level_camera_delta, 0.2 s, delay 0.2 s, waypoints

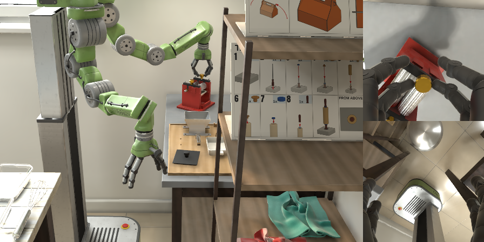R -116 782 1309, 0 100 0, -76 0 -65, 126, tips 18 -74 147, 18 74 147, -18 74 147, -18 -74 147. L 122 698 2269, -2 99 14, 100 1 5, 38, tips 18 27 147, 18 -27 147, -18 -21 144, -18 21 144. Base. Camera 869, 1 40 92, 100 -2 0

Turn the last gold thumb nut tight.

R500500499499500500500i500500500m500500500r500500500 L488501492500395500500t500500500i500500500m500494503r500506503 B501500500
